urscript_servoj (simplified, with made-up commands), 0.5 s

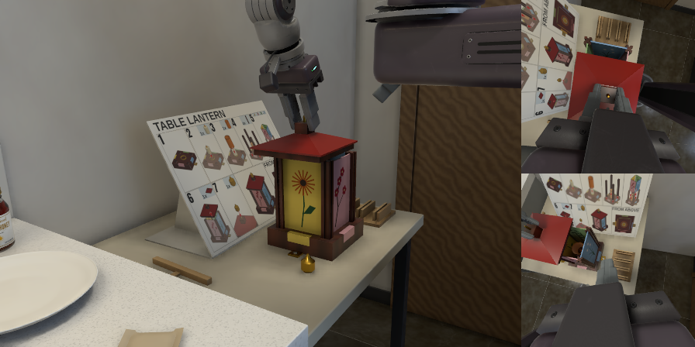R joints 9 6 55 127 -40 -48 -8, 345 -129 295, 53 39 -75, 59 -80 0, 0. L joints 3 30 23 128 -77 -26 0, 344 105 265, 10 -43 -90, -97 -26 1, 27. Torso joints 909. Base. Camera -243 681 387, 75 -60 -26, -63 -78 -3
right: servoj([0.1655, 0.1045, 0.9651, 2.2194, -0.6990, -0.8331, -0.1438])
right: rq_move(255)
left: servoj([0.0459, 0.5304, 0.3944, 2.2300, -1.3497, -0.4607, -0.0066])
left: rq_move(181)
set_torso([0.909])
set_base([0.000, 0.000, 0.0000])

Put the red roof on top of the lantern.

right: servoj([0.1666, 0.1041, 0.9661, 2.2203, -0.7005, -0.8351, -0.1448])
left: servoj([-0.1489, 0.5850, 0.3363, 2.1583, -1.2966, -0.4453, 0.1517])
left: rq_move(206)
set_base([0.000, 0.000, -0.0002])
